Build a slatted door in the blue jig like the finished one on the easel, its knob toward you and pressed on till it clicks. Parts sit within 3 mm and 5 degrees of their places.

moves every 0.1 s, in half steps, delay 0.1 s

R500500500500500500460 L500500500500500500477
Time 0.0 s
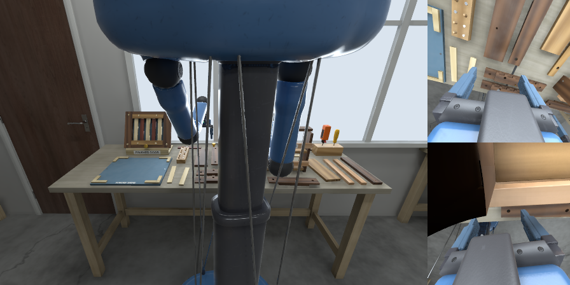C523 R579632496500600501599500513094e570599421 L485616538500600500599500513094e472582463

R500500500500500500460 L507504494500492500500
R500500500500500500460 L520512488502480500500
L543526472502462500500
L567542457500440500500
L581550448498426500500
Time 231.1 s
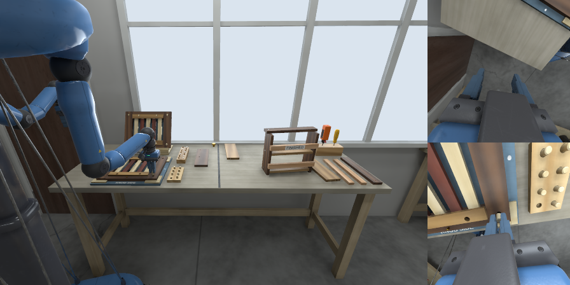C523 R413650491500600500600500501010e385598416 L271594542500600506524506403063e276563463

R500508500
R498510500
R500510500
R500508500
R500508498
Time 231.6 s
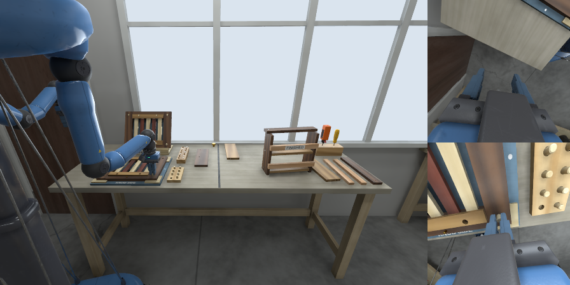C523 R413653491500600500600500501010e385598416 L271594542500600506524506403063e276563463

R500510498
R500512500
hold
R500504502
hold
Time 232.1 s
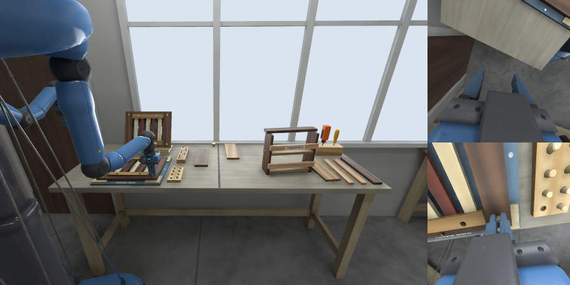C523 R413655491500600500600500501010e385598416 L271594542500600506524506403063e276563463

hold
hold
R500500500500500500513
hold
hold
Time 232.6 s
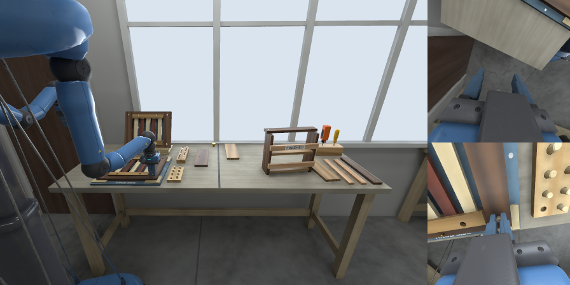C523 R413655491500600500600500501010e385598416 L271594542500600506524506403063e276563463

hold
R500494498
R500484498
R512472499
R533462499
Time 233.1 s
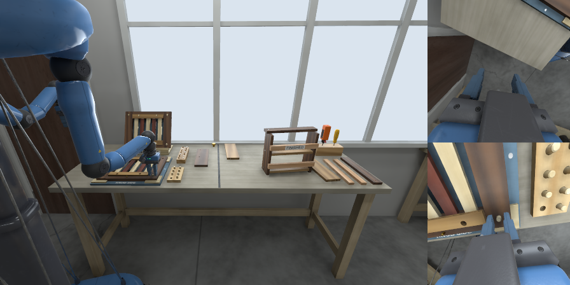C523 R413654491500600500600500501023e385598416 L271594542500600506524506403063e276563463

R561462499
R589472497
R608482497
R614488496
R600498497
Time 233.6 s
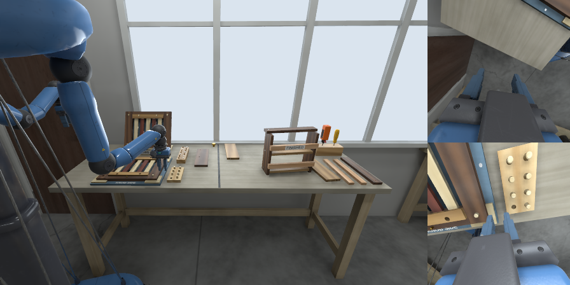C523 R432646491499600501600501501023e389597424 L270594542500600506524506403063e276563463

R571508497
R540514498
R516516499
R504512501
hold
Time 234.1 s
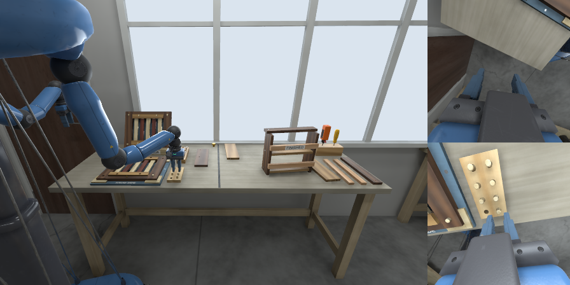C523 R448648490499600500600501501023e397596430 L271594542500600506524506403063e276563463

hold
hold
R498510498
R497522497
R498532498
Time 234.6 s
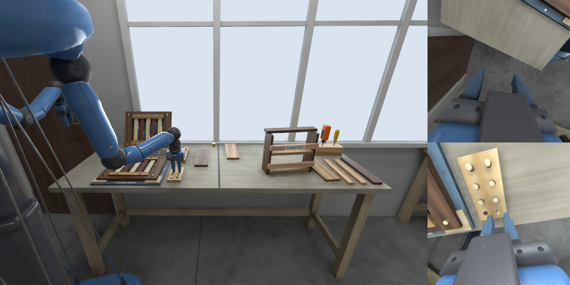C523 R448649490500600500600500501023e396596430 L271594542500600506524506403063e276563463

R500534500500500498500
R500526500
R500516498
hold
hold
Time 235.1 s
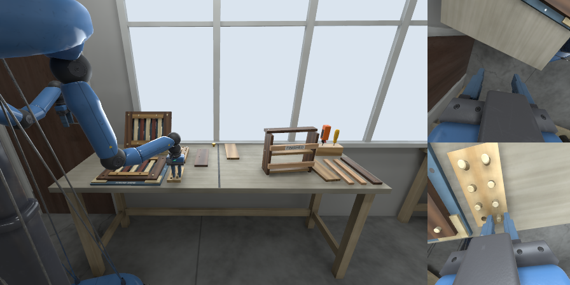C523 R448657490501600500600499501023e396596429 L271594542500600506524506403063e276563463

hold
R500500500500500500477
hold
hold
hold
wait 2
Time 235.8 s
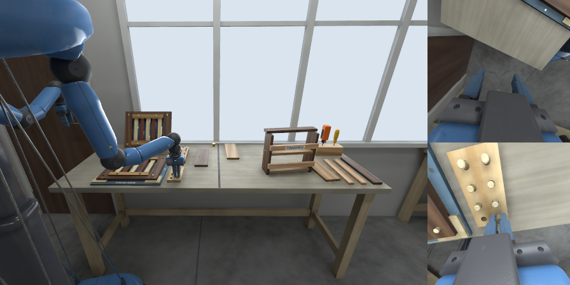C523 R448657490501600500600499501011e396596429 L271594542500600506524506403063e276563463

R500494500
R500484500
R496468499
R488446501
R465442501
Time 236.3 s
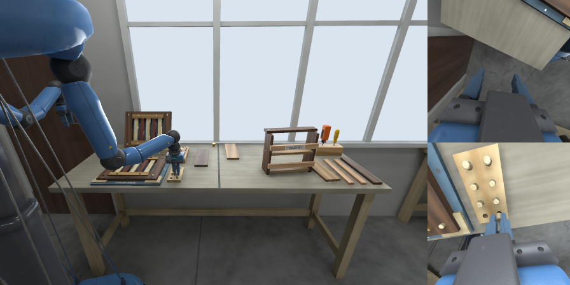C523 R448652490501600500600499501010e396596429 L271594542500600506524506403063e276563463

R433454502
R407470504
R391482505
R382492505
R380494505
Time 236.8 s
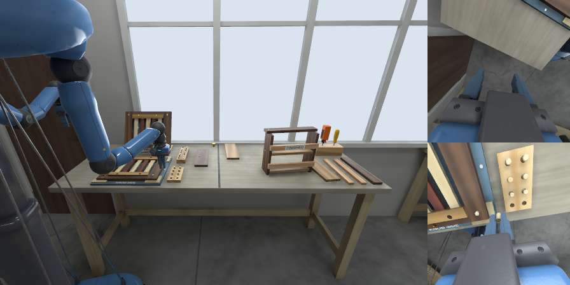C523 R425642491501600500600499501010e389597423 L271594542500600506524506403063e276563463

R384496504
R386498504
R403504504
R431516502
R460522502
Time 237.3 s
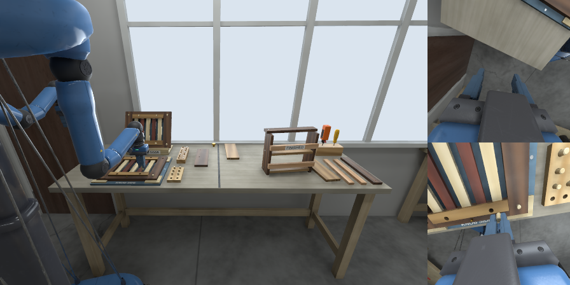C523 R396642492501600500600499501010e385598414 L271594542500600506524506403063e276563463

R484522501
R496514501500500502500
R500506500
hold
hold
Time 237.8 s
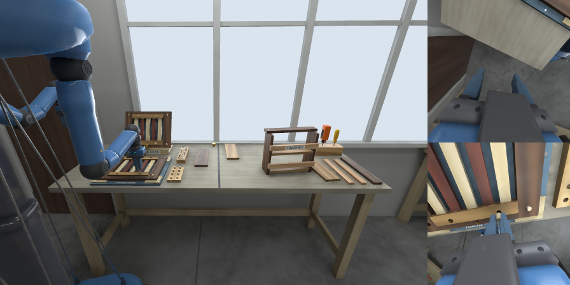C523 R393646492500600500600500501010e385598413 L271594542500600506524506403063e276563463

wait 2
R502502500
R502506500
R500510500
R500510500
R500510500
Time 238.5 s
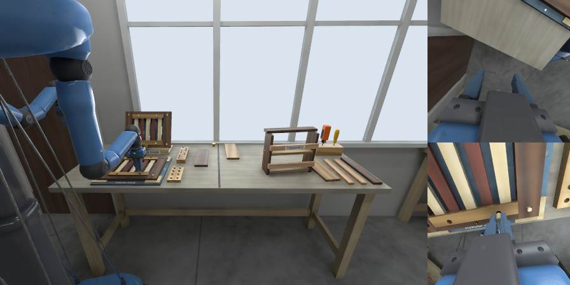C523 R393647492500600500600500501010e385598413 L271594542500600506524506403063e276563463

R500510500
R500510500
R500510500
R500510500
R500510498
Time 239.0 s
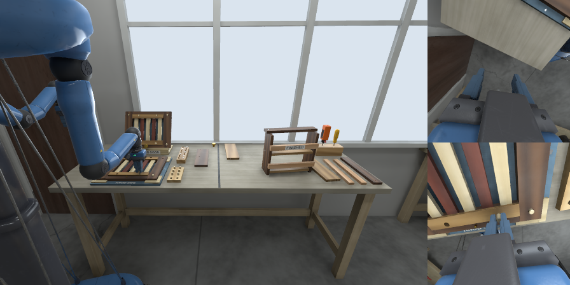C523 R393650492500600500600500501010e385598413 L271594542500600506524506403063e276563463

R500510498
R500512500
R500510500
R500504500
hold
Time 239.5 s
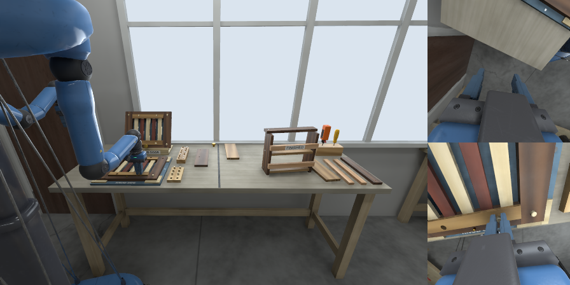C523 R393653492500600500600500501010e385598413 L271594542500600506524506403063e276563463

hold
R500500500500500500514
hold
hold
hold
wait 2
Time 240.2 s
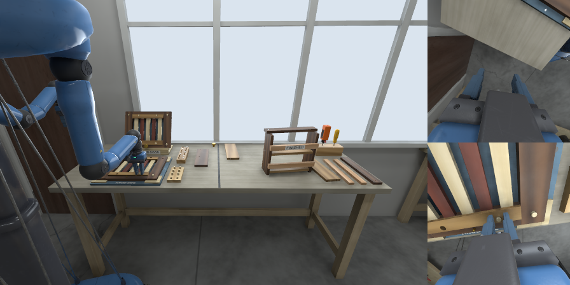C523 R393654492500600500600500501024e385598413 L271594542500600506524506403063e276563463

hold
R502492500
R502484500
R516476507
R538470516
R565474529
